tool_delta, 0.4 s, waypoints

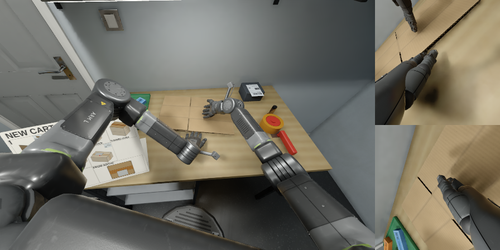R 50 531 561, -92 17 34, 33 81 49, 30, tips 55 104 74, 27 143 97, 3 154 102, -16 143 100, -40 123 85. L 39 654 339, 0 100 0, -21 0 -98, 29, tips 55 -104 74, 27 -144 97, 4 -153 102, -18 -146 97, -40 -123 85. Base. Head 14 52. Camera 644, 0 79 62, 100 0 0

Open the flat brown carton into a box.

R500500501500500500501t501500500i500500500m502500499r485510482l500500500 L500497500500500500501t500500500i500500500m500500501r500500501l500500500 B500500500
